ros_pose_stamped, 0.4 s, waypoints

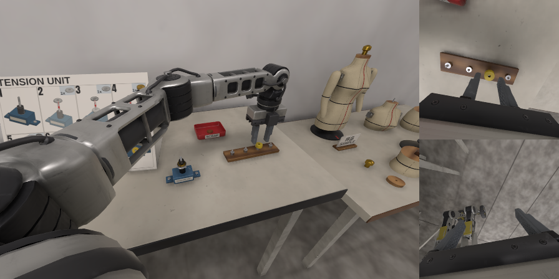R 303 -359 147, 0 0 -100, 0 -100 0, 110. L 589 205 59, -1 0 -100, 80 -60 0, 38. Base. Head 38 36. Camera 109 54 396, 64 50 -58, 61 -79 0
right_pose: {position: {x: 0.3031, y: -0.3587, z: 0.1475}, orientation: {x: -1.000, y: 0.000, z: 0.000, w: 0.000}}
right_gripper: {position: 0.1100}
left_pose: {position: {x: 0.5891, y: 0.2050, z: 0.0589}, orientation: {x: -0.894, y: -0.447, z: 0.003, w: 0.001}}
left_gripper: {position: 0.0377}
base: {forward: 0.0000, left: 0.0000, turn_left: 0.000}
head: {pan: 0.662, tilt: 0.624}

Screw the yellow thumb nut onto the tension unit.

left_pose: {position: {x: 0.5881, y: 0.2062, z: 0.0363}, orientation: {x: -0.894, y: -0.448, z: 0.003, w: 0.001}}
base: {forward: -0.0003, left: -0.0001, turn_left: 0.000}
head: {pan: 0.660, tilt: 0.624}
